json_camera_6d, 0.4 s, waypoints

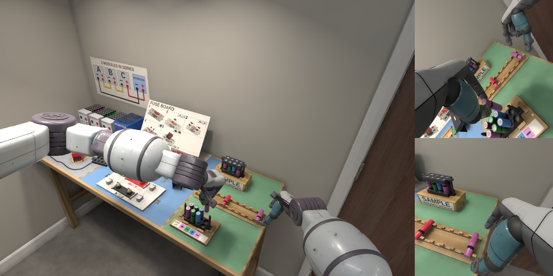R 244 298 905, -43 64 63, 50 -41 76, 55, tips 21 6 153, 21 108 155, 9 54 93. L 0 221 837, -20 72 66, -67 39 -63, 4, tips 22 -41 153, 24 -74 155, 9 -56 78. Base. Camera 1622, 4 -86 -50
{"right": {"position": [0.244, 0.298, 0.905], "rotation": [-0.750, -0.645, 0.149, 0.505, -0.412, 0.759], "gripper": 0.055, "thumb": [0.021, 0.006, 0.153], "index": [0.021, 0.108, 0.155], "middle": [0.009, 0.054, 0.093]}, "left": {"position": [0.000, 0.221, 0.837], "rotation": [0.714, 0.572, -0.404, -0.669, 0.390, -0.633], "gripper": 0.004, "thumb": [0.022, -0.041, 0.153], "index": [0.024, -0.074, 0.155], "middle": [0.009, -0.056, 0.078]}, "base": [0.000, 0.000, 0.000]}

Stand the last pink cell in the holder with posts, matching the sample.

{"right": {"position": [0.221, 0.314, 0.931], "rotation": [-0.745, -0.648, 0.156, 0.511, -0.405, 0.759], "gripper": 0.050, "thumb": [0.021, 0.009, 0.153], "index": [0.021, 0.106, 0.155], "middle": [0.009, 0.054, 0.091]}, "left": {"position": [0.000, 0.256, 0.857], "rotation": [0.714, 0.571, -0.405, -0.670, 0.390, -0.632], "gripper": 0.000, "thumb": [0.024, -0.053, 0.150], "index": [0.026, -0.063, 0.151], "middle": [0.009, -0.056, 0.078]}, "base": [0.000, 0.000, 0.000]}
